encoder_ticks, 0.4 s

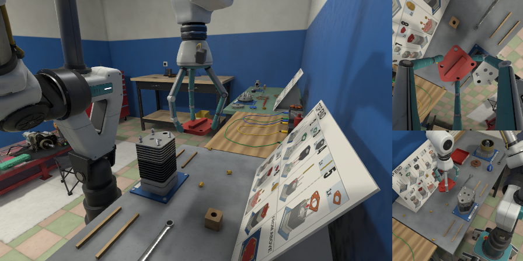R joints 141 25 -110 105 -52 82 67, 414 8 217, 0 0 -100, -100 -5 0, 84, tips 0 -47 199, 41 25 199, -44 25 200. Torso joints 260. Camera 611 -451 392, -37 86 -36, 92 39 -2
3648,2330,792,3239,1454,2980,2811,84,0,-47,199,41,25,199,-44,25,200,260

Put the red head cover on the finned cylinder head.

3693,2377,847,3406,1487,2958,2883,70,0,-29,196,18,12,195,-19,9,195,260
